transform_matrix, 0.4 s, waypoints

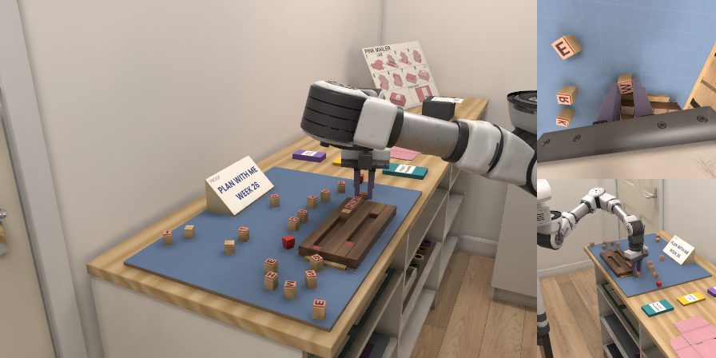R 591 -182 36, 0 0 -100, -96 -28 0, 19. Base. Camera 286 883 498, 44 -82 -36, -89 -46 -2
matrix: 0.280 -0.960 0.000 0.591 -0.960 -0.280 0.000 -0.182 0.000 0.000 -1.000 0.036; gripper: 0.019
base: 0.000 0.000 0.000

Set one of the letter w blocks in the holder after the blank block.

matrix: 0.280 -0.960 0.000 0.592 -0.960 -0.280 0.000 -0.175 0.000 0.000 -1.000 0.071; gripper: 0.000
